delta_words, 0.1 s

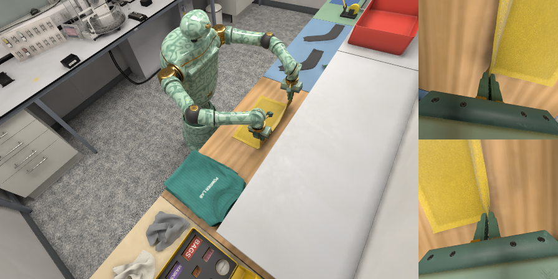R 172 962 638, 23 97 9, 80 -13 -59, 4. L 381 964 918, 11 99 -7, -80 13 59, 2. Base. Camera 1054, -10 82 56, 99 12 0

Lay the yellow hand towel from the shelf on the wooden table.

R left 7 up 5 away 3 tipaway 1 tipright 2 close 4 L left 9 up 5 away 6 tipaway 1 tipright 2 close 2 B500500500
